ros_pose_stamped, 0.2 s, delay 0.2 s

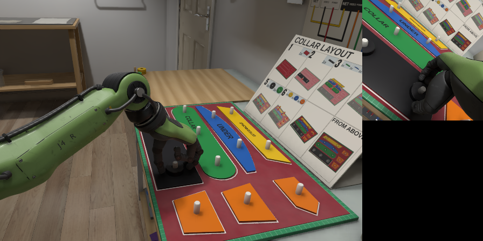R 607 -314 32, -1 -1 -100, 90 -44 0, 48, tips 16 15 125, 24 77 125, 6 78 125, -10 41 61. Base. Camera 234 -637 397, 68 57 -45, 65 -76 3
pose: {position: {x: 0.6072, y: -0.3143, z: 0.0316}, orientation: {x: 0.849, y: 0.528, z: -0.004, w: 0.002}}
gripper: {position: 0.0477}
thumb: {thumb_x: 0.0155, thumb_y: 0.0150, thumb_z: 0.1245}
index: {index_x: 0.0242, index_y: 0.0773, index_z: 0.1251}
middle: {middle_x: 0.0064, middle_y: 0.0780, middle_z: 0.1252}
ring: {ring_x: -0.0098, ring_y: 0.0408, ring_z: 0.0608}
base: {forward: 0.0000, left: 0.0000, turn_left: 0.000}

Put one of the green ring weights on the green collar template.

pose: {position: {x: 0.6077, y: -0.3135, z: 0.0455}, orientation: {x: 0.851, y: 0.525, z: -0.004, w: 0.001}}
gripper: {position: 0.0484}
thumb: {thumb_x: 0.0145, thumb_y: 0.0150, thumb_z: 0.1245}
index: {index_x: 0.0242, index_y: 0.0782, index_z: 0.1251}
middle: {middle_x: 0.0063, middle_y: 0.0783, middle_z: 0.1252}
ring: {ring_x: -0.0098, ring_y: 0.0398, ring_z: 0.0658}
base: {forward: -0.0002, left: 0.0000, turn_left: 0.000}
